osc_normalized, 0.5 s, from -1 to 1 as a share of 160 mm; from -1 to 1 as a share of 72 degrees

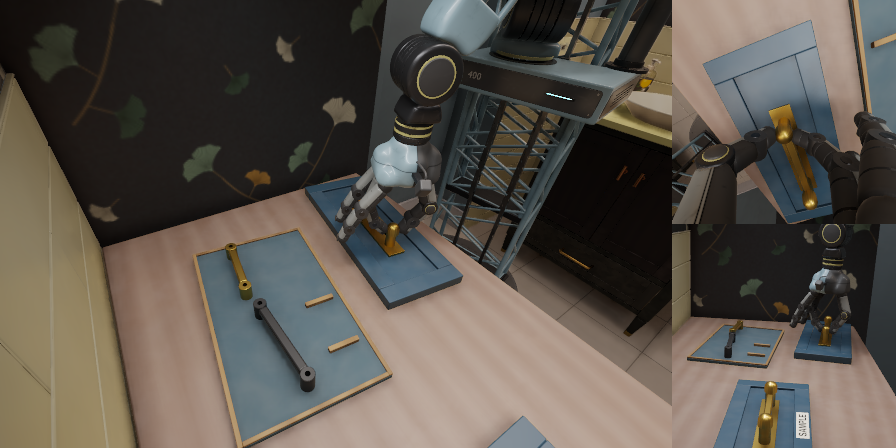R 615 73 71, 0 0 -100, 77 -64 0, 17, tips 0 -21 175, 30 99 175, 0 19 177, -30 99 175. Base. Camera 1058 355 461, -56 -55 -61, -73 68 5

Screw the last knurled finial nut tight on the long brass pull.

[-0.001, -0.002, -0.001, 0.000, -0.002, -0.190, 0.97, 0.000, 0.000, 0.000, 0.000, 0.000, 0.000, 0.000, 0.000, 0.000, 0.000, 0.000, 0.000, 0.000, 0.000, 0.000]
